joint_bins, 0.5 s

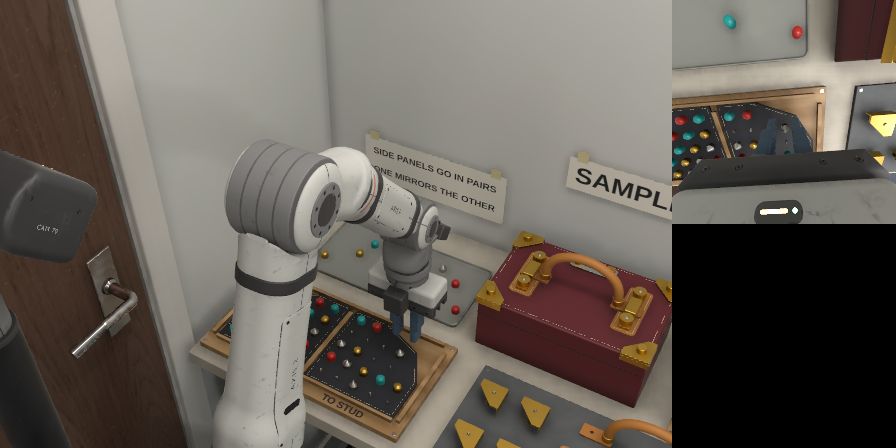R joints 0 12 125 0 43 3, 460 2 857, 0 0 -100, -4 -100 0, 20. Torso joints 373. Camera -344 -394 1849, 64 41 -65, 50 -86 -5

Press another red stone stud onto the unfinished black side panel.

130 178 50 128 156 126 46 128
